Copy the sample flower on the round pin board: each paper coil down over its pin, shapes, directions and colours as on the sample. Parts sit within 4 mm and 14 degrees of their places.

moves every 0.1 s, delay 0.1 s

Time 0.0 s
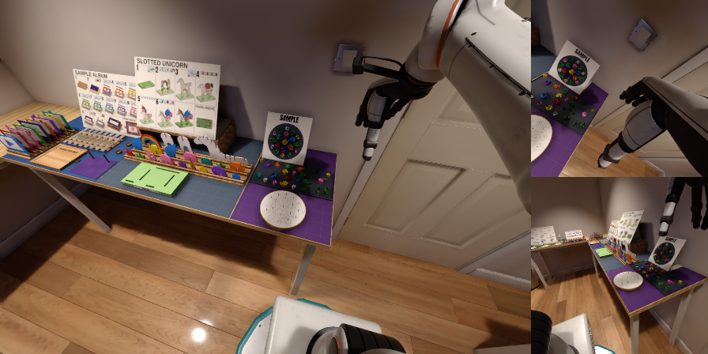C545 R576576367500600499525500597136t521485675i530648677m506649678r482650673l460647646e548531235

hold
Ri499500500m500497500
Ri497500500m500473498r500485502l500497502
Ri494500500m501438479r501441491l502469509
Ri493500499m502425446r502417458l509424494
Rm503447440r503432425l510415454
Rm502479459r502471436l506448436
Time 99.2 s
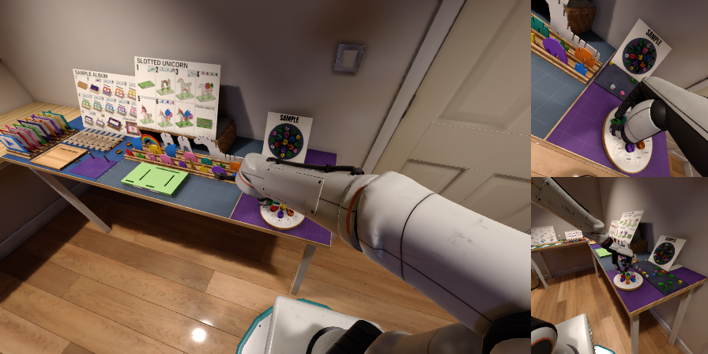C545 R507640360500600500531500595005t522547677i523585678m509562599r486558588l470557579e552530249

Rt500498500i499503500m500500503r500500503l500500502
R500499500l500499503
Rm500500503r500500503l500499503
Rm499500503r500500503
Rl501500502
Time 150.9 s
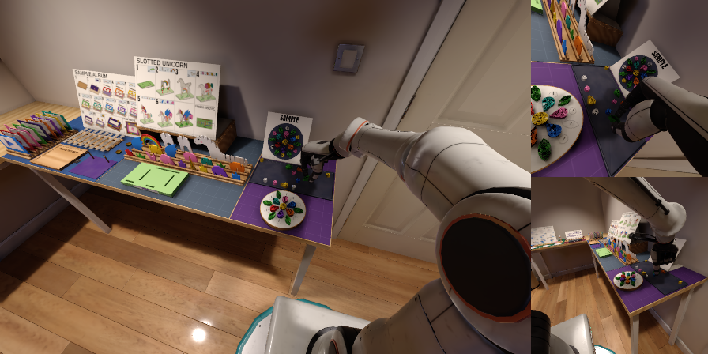C545 R546634381501600501455499589000t520553676i522587678m509562598r486558588l470557579e552530256

R476501467499484501500
R480501472499487501500
R486501480498490501500
R491502488498493501500
R495502493
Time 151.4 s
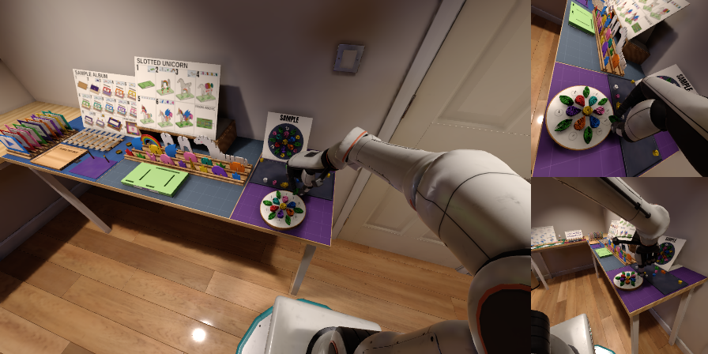C545 R535635367501600501435500576000t520553676i522587678m509562598r486558588l470557579e551530249

R498501496499499501500
hold
R501500500
R501500500
hold
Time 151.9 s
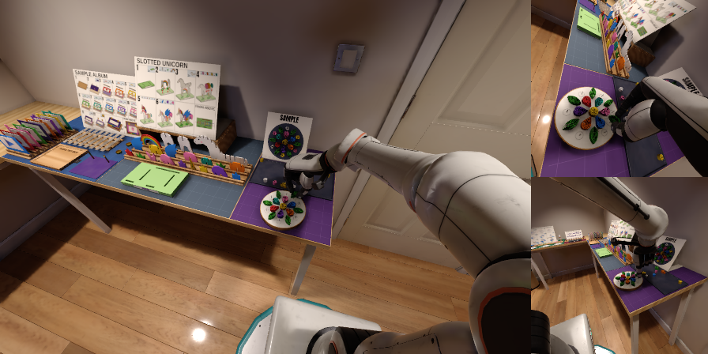C545 R534635365500600500433500574000t520553676i522587678m509562598r486558588l470557579e551530249

hold
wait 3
R500500500500495500500
R499501500500490500500
R500503500500493500500
R500505500t500503499i500497499
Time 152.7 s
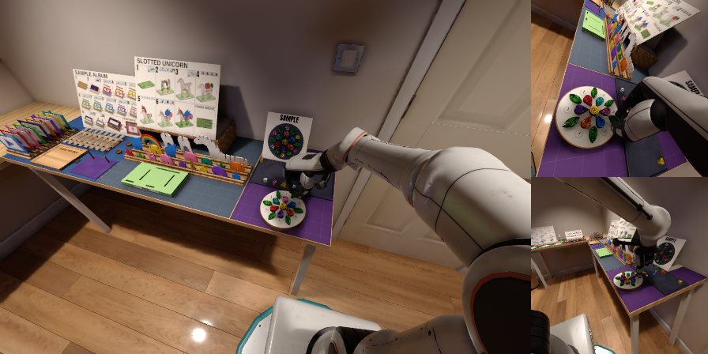C545 R534636365500600500427500568000t520553676i522587678m509562598r486558588l470557579e552530252

R501507499t500501500i500499500
R501508499t500499500i500501500
R501507500t500499500
R500506500t500498500i499502500
R501504500t500498500i499503500
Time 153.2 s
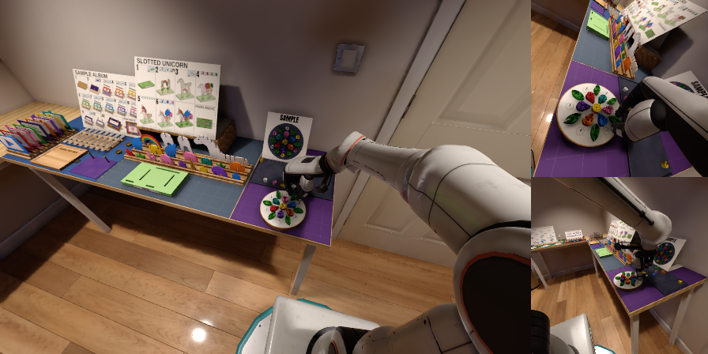C545 R534640366500600500427500568003t520551677i523587678m509562598r486558588l470557579e552530255

R502501501t501498500
Rt501495500m500500503r500499503l500499502
R501499500t501495500i500499500m500499504r500500503l500500502
Rm500499505r500500503l500500502
Rm499500503r500500503l501500503
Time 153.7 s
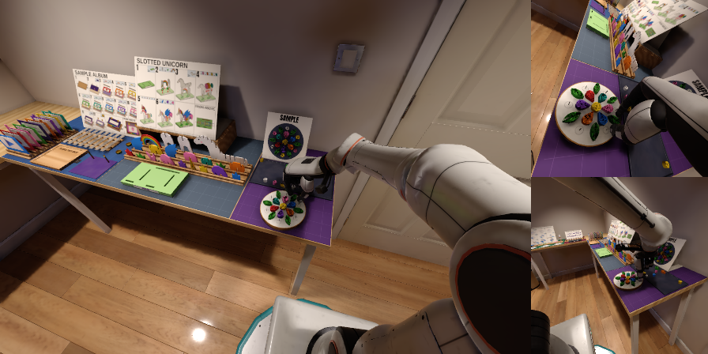C545 R534641366500600500427500568009t521545677i522590678m509561601r486558590l469556581e552530255

Rm499501503
R500497500r500499502
R500495500t500497500i500502500
R501493500
R501492500i500502500m499500501
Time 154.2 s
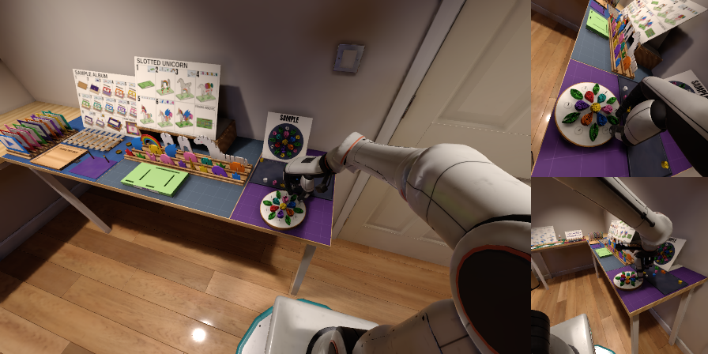C545 R534639366500600500427500568011t521543677i523590678m508562605r486557593l470556584e552530255

R500490500t500496500i500504500
R500490500t501497500
R501492504500501500500t501493500i501508500m499500500
R501495510500504500500
R502496519500507500500
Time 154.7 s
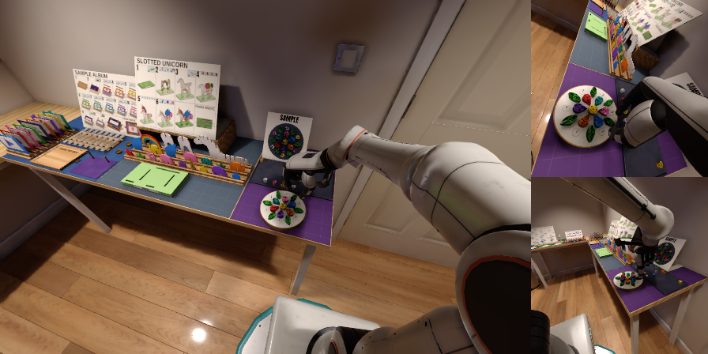C545 R534635368500600500428500569021t521536677i524596678m507562606r486557593l470556584e552530254

R502498526500509500500i501502500
R502502527500509500500
R502506524501508500500
R502508517501506500500
R501509510501504500500
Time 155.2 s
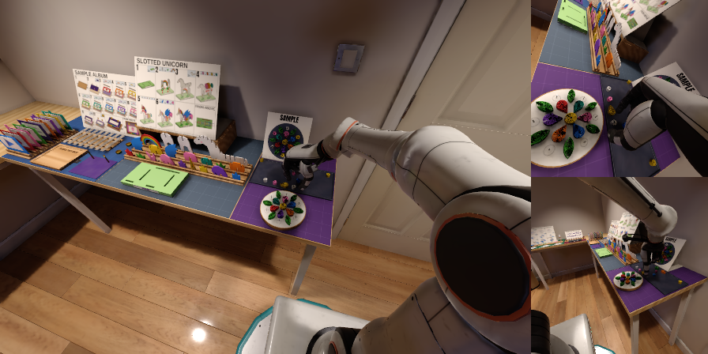C545 R535637381500600499439501579025t522534677i525599678m507562606r486557593l470556584e553531264

R501508504
R500504500502501500500
R500501499i499500500
Rm501500500
hold
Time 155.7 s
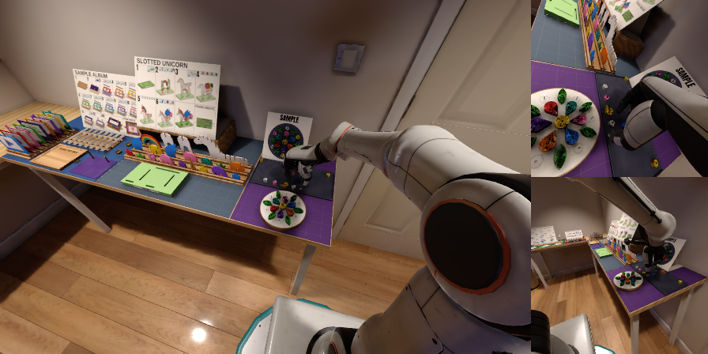C545 R535640383500600500442500581025t522534677i525599678m507562606r486557593l470556584e553531265

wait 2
Ri499500500
hold
Ri499500500
Ri498500500m501500500
hold
R501499500t500503500i498499500
R503500502t500505500i499493500
R504502503t500505500i500490500
R503505502t500504500i500495500
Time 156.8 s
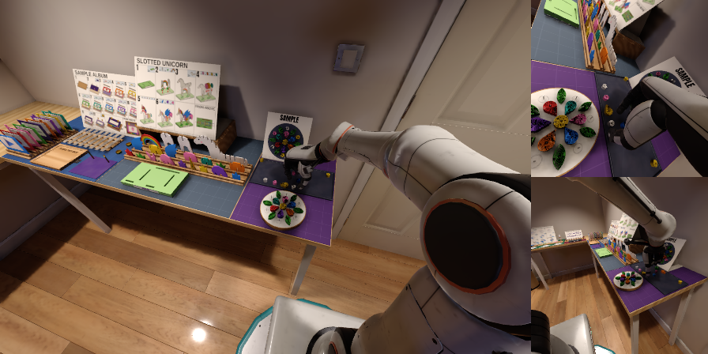C545 R536640383500600500441500581020t522538677i522596678m509562605r486557593l470556584e553531266

R501507500t500504500i500496500
R500507499t500502499i500497499m500500499
R500506499t500502499i500495499m500500496r499501497l500500498
R499503498t500503500i500496500m500500501r499500500l500500501
R497501497t499502501m500500502r500500501
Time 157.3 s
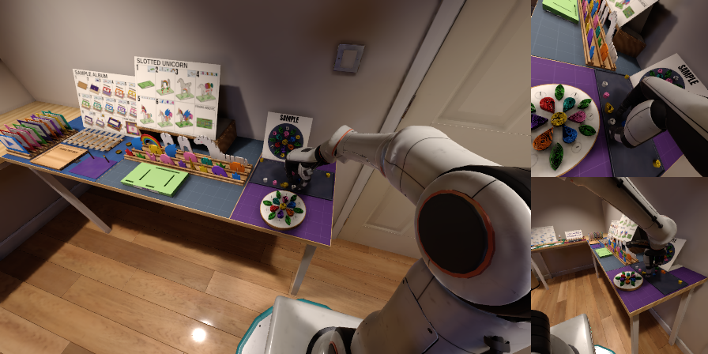C545 R536643384500600500441500581012t522542676i522589677m509562603r486557592l470556583e553532268

R497499498t499502501
R498499500t500501500i500498500
R498500502t500504499i500496499m500500497r500501497l501500497
R498501502t500503499i500499499m500500499r499500500l501500500
R499501501t500501500i500501500m500500501r500500501
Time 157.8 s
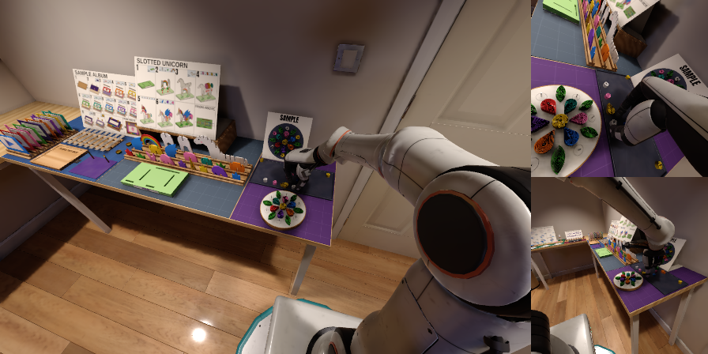C545 R535644384500600500442500581006t521546676i523585678m509562604r486557592l470556583e553532268

R500502500
Ri499502501
R500501499
hold
Rt500505500i501495500
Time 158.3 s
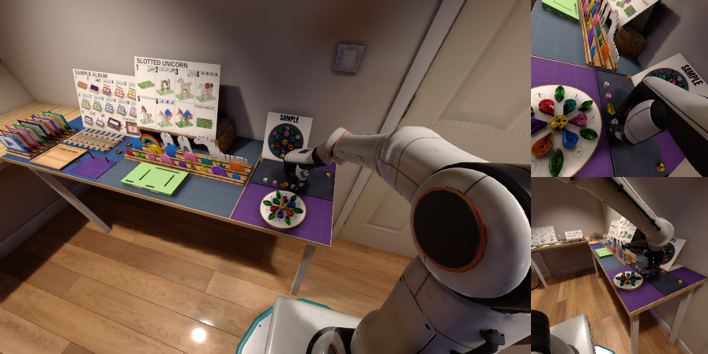C545 R534645384500600500441500581007t521546676i522587678m509562606r486557594l470556585e553532269

hold
Ri501494500
Rt500501499i500498499
Rt500503499i500496498m500500497r500500497l500500498
Rm500499495r500500496l500500496
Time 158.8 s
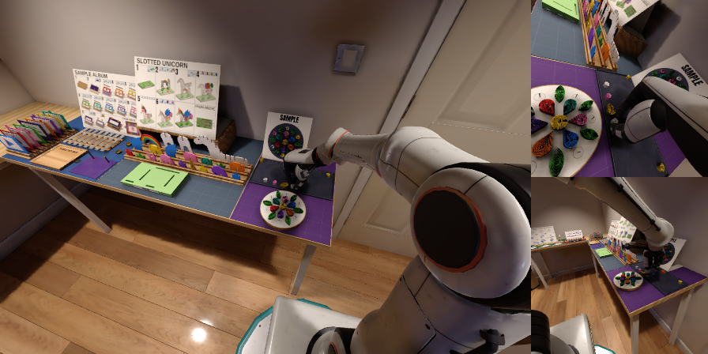C545 R534645384500600500442500581002t521549676i523583678m509562605r486557593l470556584e553532269

Rt500505499r500500496
Rm500500495r500501496l500501496
hold
hold
R501497500t501504499m500500498r499501498
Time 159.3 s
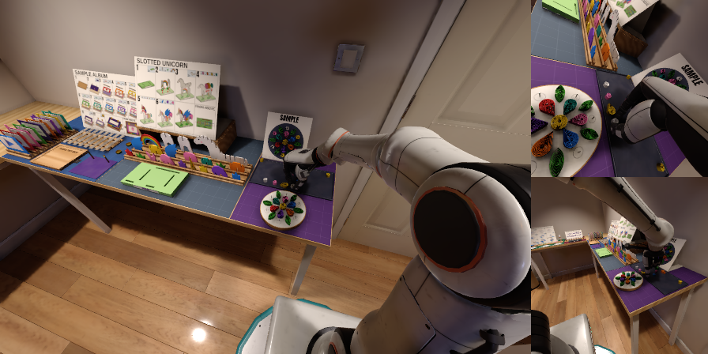C545 R534645384500600500442500581002t521549676i522582678m509562599r486558587l469557579e553532269

R501494500
R501488499
R500484498
R498482495500502500500
R495483490499505500500
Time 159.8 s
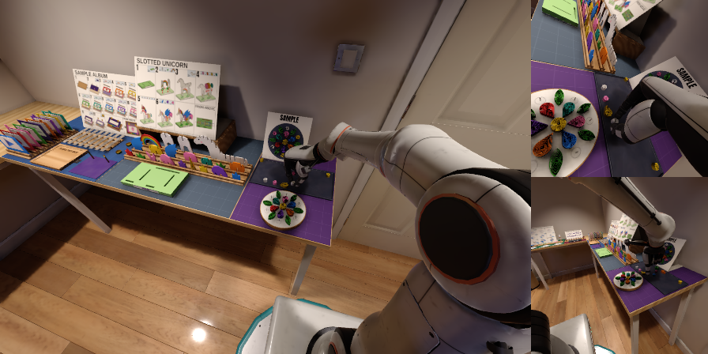C545 R534639384500600500442500582002t521549677i522582678m509562597r486559586l469557579e552531265

R491486483500508500500
R489490478500510500500
R488496476500511500500
R489500479500510500500
R491501484500507500500
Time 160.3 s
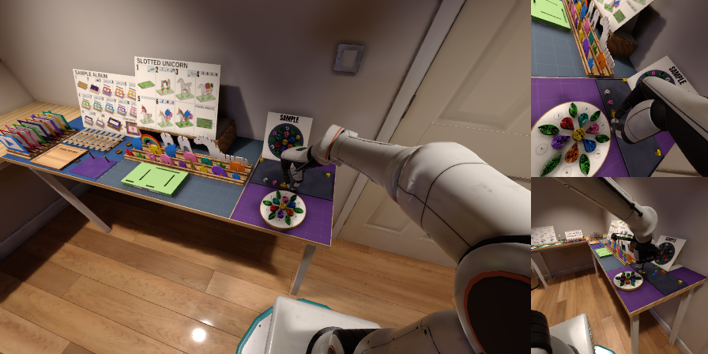C545 R528635373500600501458499591002t521549677i522582678m509562597r486559586l469557579e551530250

R495501490499504500500
hold
R500501498
hold
hold
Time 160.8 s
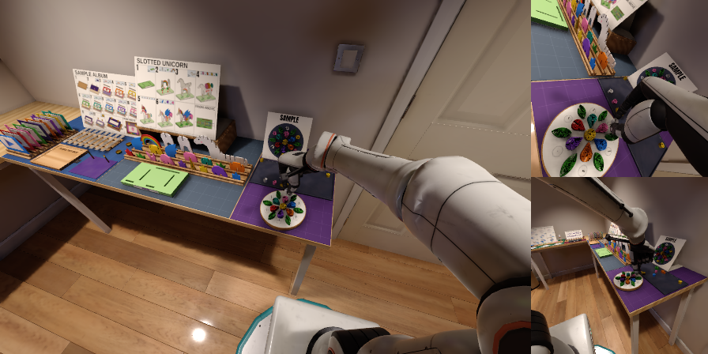C545 R527636371500600500461500592002t521549677i522582678m509562597r486559586l469557579e552530247

hold
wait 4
R501500499500503500500
R501501498500506500500
R500502498
R500503499i500498500
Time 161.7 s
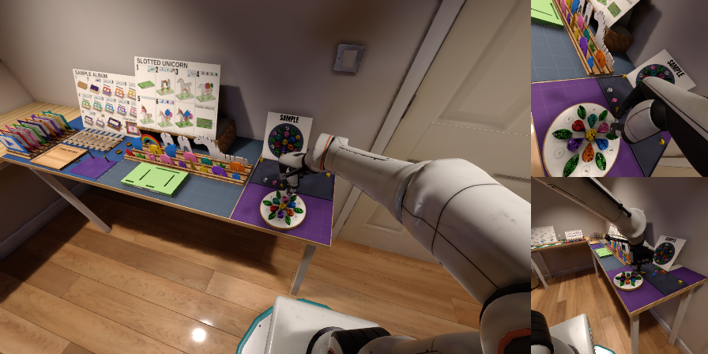C545 R527636370500600500466500594002t521549677i522582678m509562597r486559586l469557579e552530247

R501503500t500501500i500499500
R501503500t500499500i500501500
Rt500498500
Rt500498500i500502500
Rt500498500i499503500
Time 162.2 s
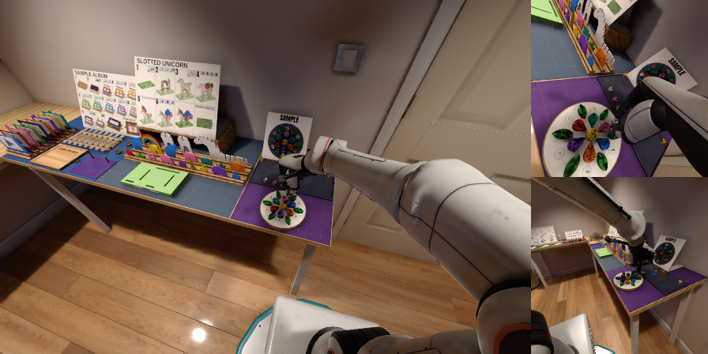C545 R527638370500600500466500594004t521547677i523584678m509562597r486559586l469557579e552530247

Rt500498500
Rt500498500i499503500m500500503r500500503l500500502
Rm500499505l501498504
Rt500498500i499503500m500499505r500500503
R500498499t500497500i499504500m500500503r500500503l501499503
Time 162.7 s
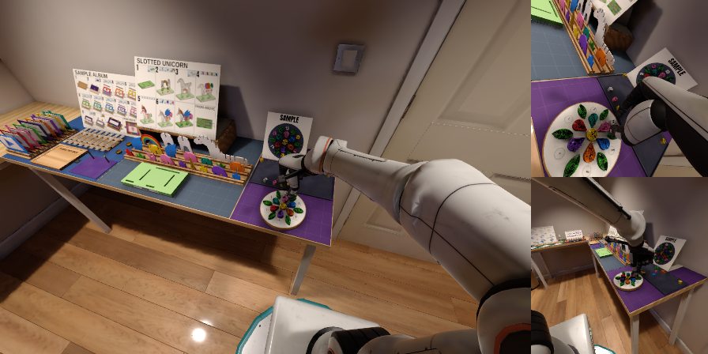C545 R527638370500600500466500594008t521545677i522588678m509561602r486558589l470555582e552530247

R500496499i500503500m499501503r500500503l500500502
R501494499t501496500i500505500
R502494500t501498500i500502500m500500502r500499502
R506495503t500493500i500507500m500500501l501500501
R512496507t500493500i500507500m499500500
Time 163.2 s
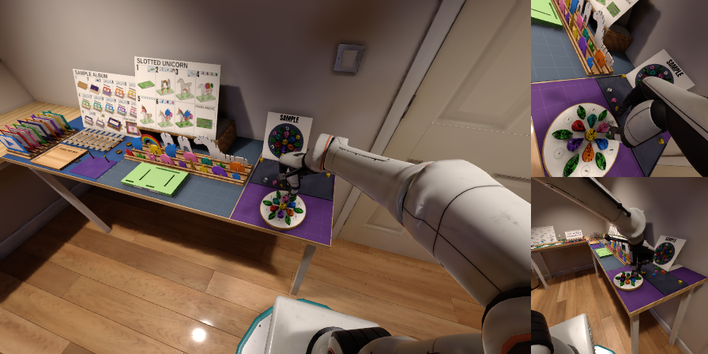C545 R528635371500600500466500594017t521539677i522593678m509562605r486557593l469555584e552530247

R523497513500499500500m499500500
R531498519500498500500
R539499524500497500500
R542499527500497500500
R544499528501497500500
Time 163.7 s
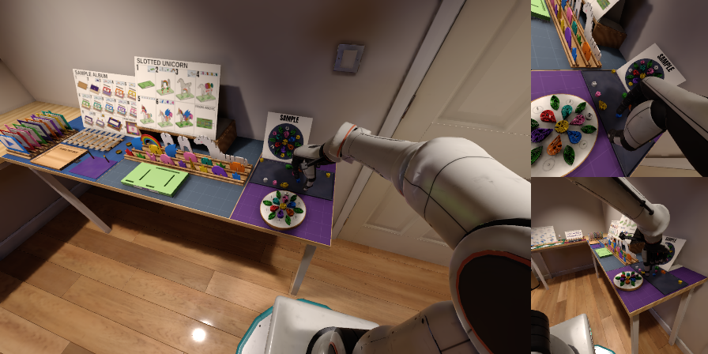C545 R545634382499600499462500593025t521534677i522599678m508562605r486557593l470555585e552530258

R545499528501497499500
R545499528501498499500i499500500m501500500
R544500527501498500500
R537503523500498500500
R530506518500498499500
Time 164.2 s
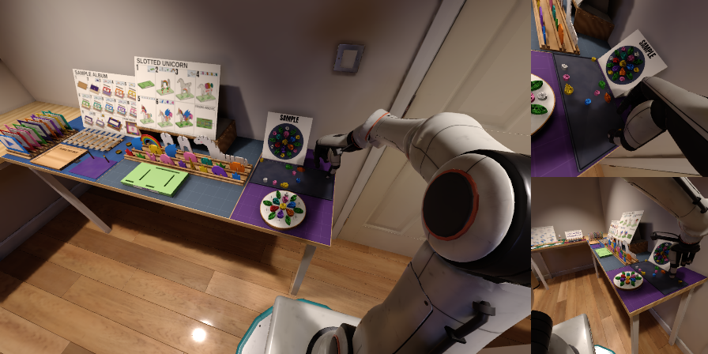C545 R568635397499600499457500590026t521534677i522599678m509562605r486557593l470555585e560534276

R520508512501499499500
R512509506
R504507502
R501504501
hold
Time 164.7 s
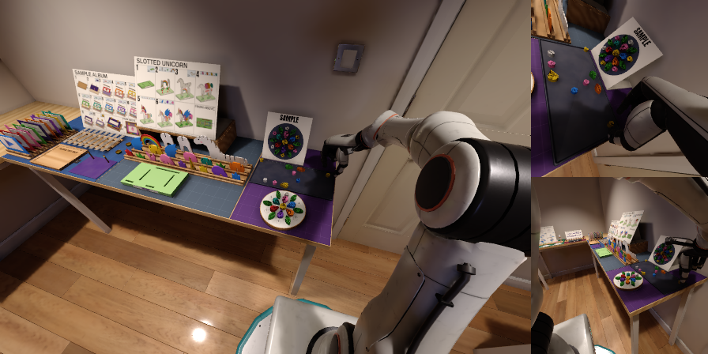C545 R574640401500600500457500590026t521533677i522599678m509562605r486557593l470555585e562537282

hold
hold
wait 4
R500500497t500506500i500495500
R500501496t500511500i500490500
R501504497t500504499i500497499m500500499r500500499l500500499
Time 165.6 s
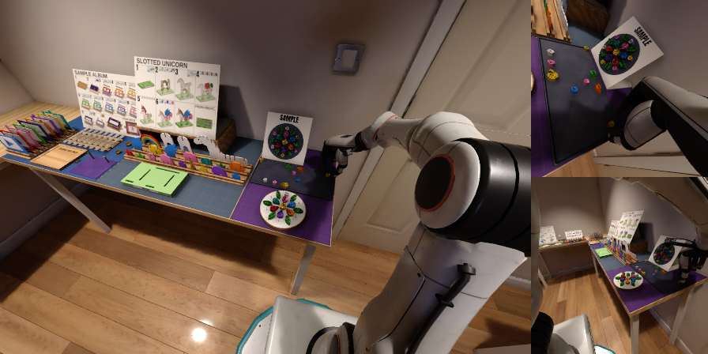C545 R574640400500600500457500590018t521539677i522594678m509562605r486557593l470555585e562536281

R501506499t500501500i500499500m499500500r500500501l500501500
R500509499t500503500i500496500
R500509499t500502500i500498500m500500499r500500499l501500499
R500507499t500501500m500500501r500499500l501500500
R500504499t500501500i499500500m500500501r500499500
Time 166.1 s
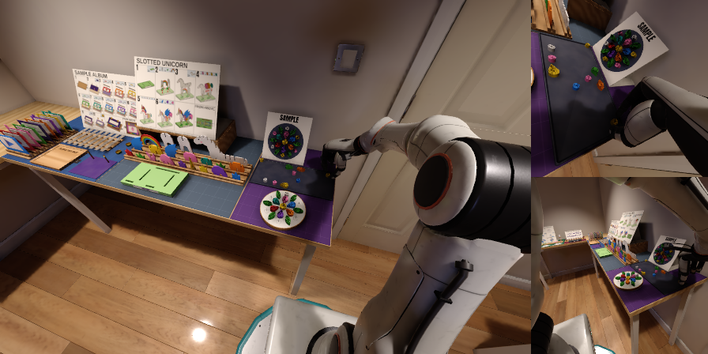C545 R574645400500600500457500590012t522542676i522590678m509562605r486557593l470556584e563537283

Rt500503500i500497500m500500498r500500498l500500499
Rt500503499m500499495r500500496l500500496
Rt500503499i500497499r500500496
Rt500503499i500498499m500500496r500501496l501501497
Ri500499500m500500496l501501497
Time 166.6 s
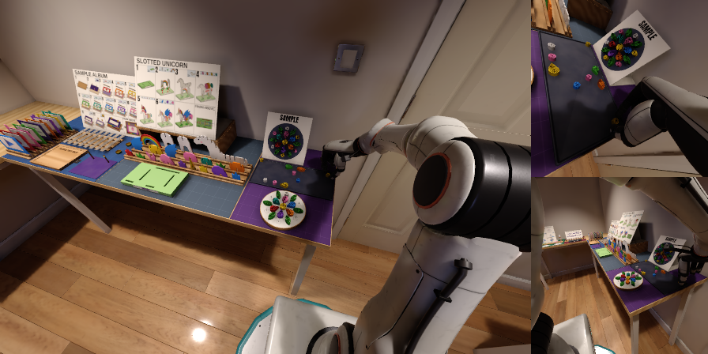C545 R574645400500600500457500590007t522546676i522586677m509561601r486557589l470556580e563537283

Rt500498501i500502501m499500505r500500505l500499504
Rt500501501i500500501
Rt500502501i501498501
Rt500504500
Rt500505500i501496500
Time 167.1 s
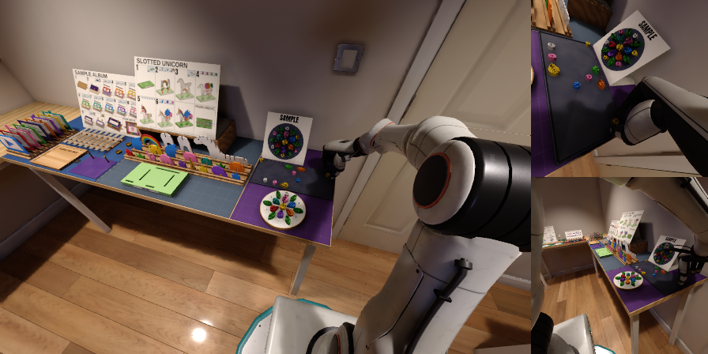C545 R574645400500600500457500590004t522548677i523585678m508561605r486557594l469555584e563537283

Rt500505500i500495500
Rt500499500i499499500
Rt500502499i499496499m501500498r500501498l501501499
Rm501500496r500500496l501501497
Rt500506499i500496499m501500495r500500496l501501496
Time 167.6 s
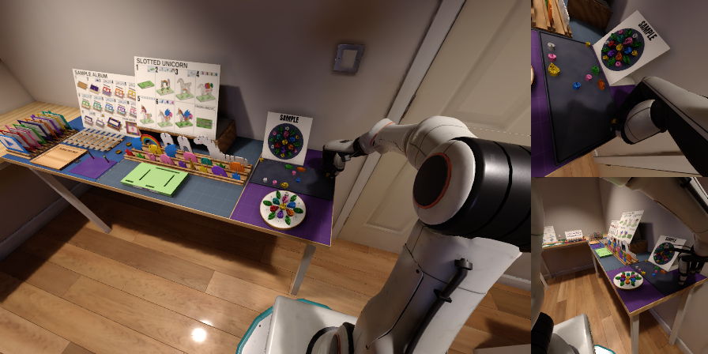C545 R574645400500600500457500590002t521549677i522583678m509562603r486557592l470556583e563537283

Rm500500495r500500496l500500496
Rm500500496r500501497l500501497
Ri501496499r500501497
hold
R500497499
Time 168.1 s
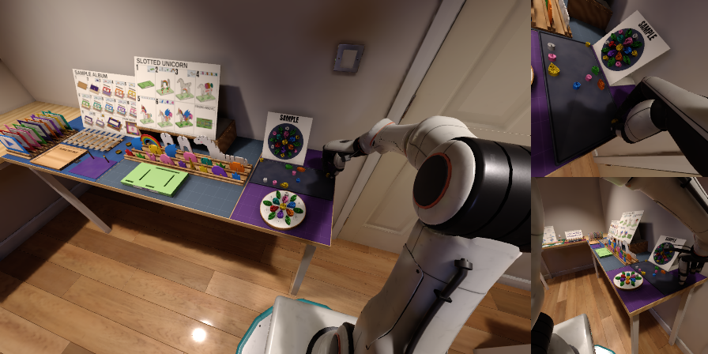C545 R574645400500600500457500590001t521550677i523583679m509562598r486558587l470557578e563537283

R500494499
R500488499
R500484498
R496481494500498500500
R491482489500495500500
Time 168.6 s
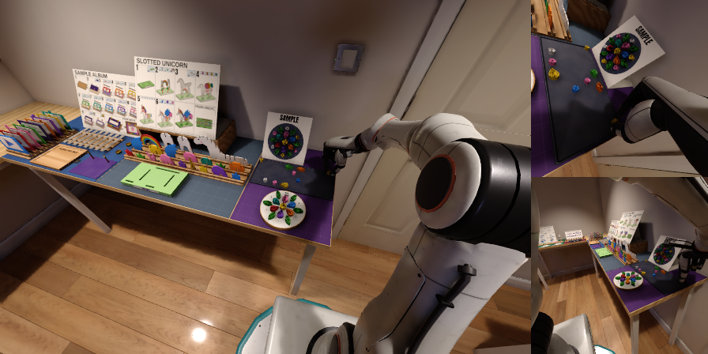C545 R573639399500600500456500590001t521550677i523583679m509562598r486558587l470557578e562536280

R483486481500491500500
R476491473500487500500
R470495466499484500500
R467498462499482500500
R465500460499482501500
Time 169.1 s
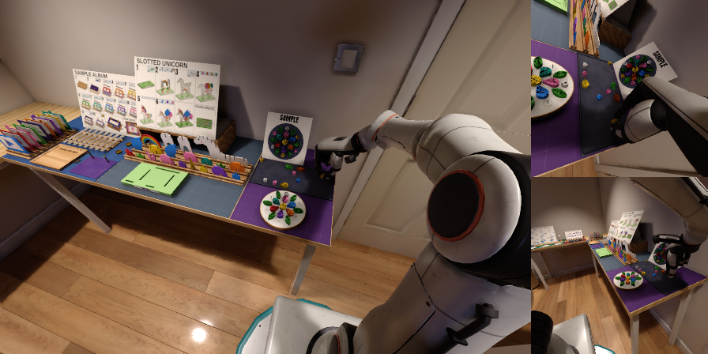C545 R560635384501600501435500576001t521550677i523583679m509562598r486558587l470557578e557532269

R465500460499482501500
R465500460499481501500
R466500461498481501500
R471501467498484501500
R476501473498487501500
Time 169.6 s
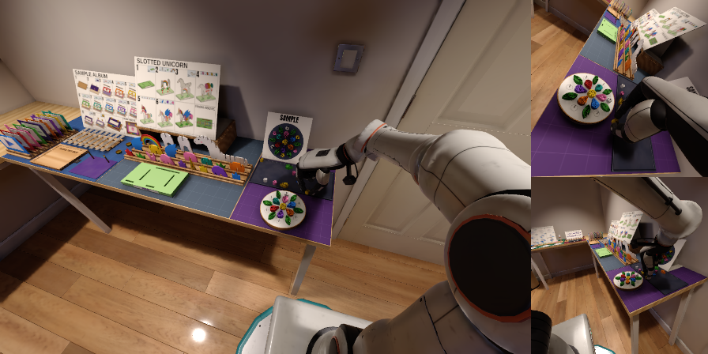C545 R542635364501600501414500551001t521550677i523583679m509562598r486558587l470557578e553530258

R484501482498492501500
R491502489498495501500
R496502494499497501500
hold
hold
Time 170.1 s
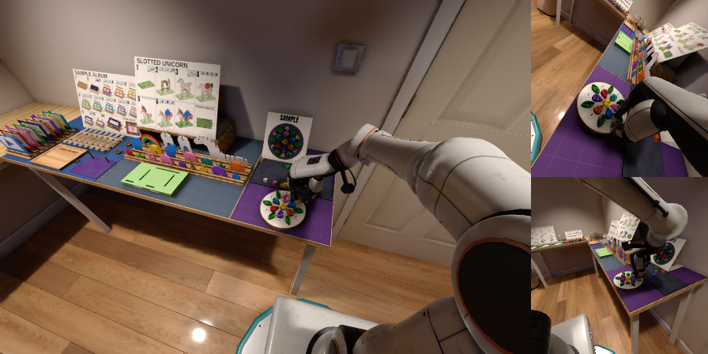C545 R537636359500600500410500543001t521550677i523583679m509562598r486558587l470557578e553530255

hold
hold
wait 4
R499500500
R499501500
R499502500
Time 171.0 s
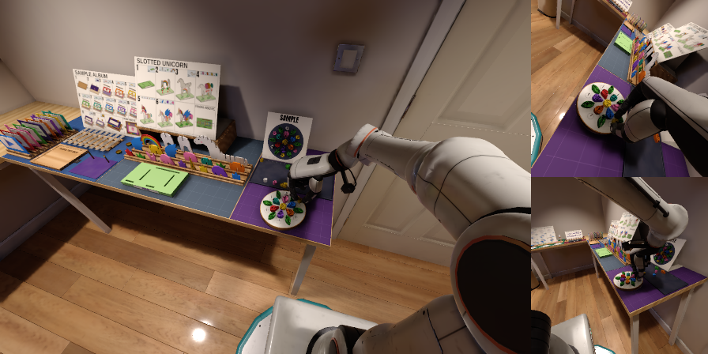C545 R537636359500600500410500543001t521550677i523583679m509562598r486558587l470557578e553530256

R500503500t500503499i500497499m500500499
R500504500t500501500i500499500
R501503499t500499500i500501500m500500501
Rt500499500m500500501
R500500499t500498500i500502500
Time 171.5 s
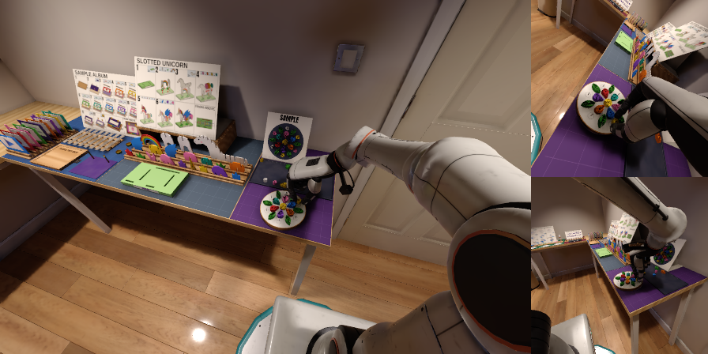C545 R537638359500600500410500543003t521549677i523584679m509562598r486558587l470557578e553530257

R500500500t500498500i499503500
Rt500496500i499504500
Rt500498500m500500503r500500503l500500502
Rl500498504
Rm500500503l501498504
